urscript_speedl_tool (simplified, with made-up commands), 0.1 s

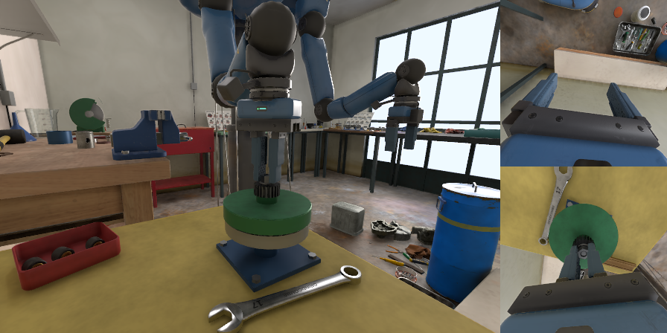R 30 93 386, 0 100 0, -86 0 50, 18. L 477 86 732, 0 100 0, 88 0 48, 94. Base. Camera 248, 0 20 98, 100 -1 0

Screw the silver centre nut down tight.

right: speedl(in_tool([0.002, 0.002, 0.004, -0.01, 0.00, 0.91]), a=5)
right: rq_move(255)
left: speedl(in_tool([0.000, 0.000, 0.000, 0.00, 0.00, 0.00]), a=5)
left: rq_move(0)
set_base([0.000, 0.000, 0.00])
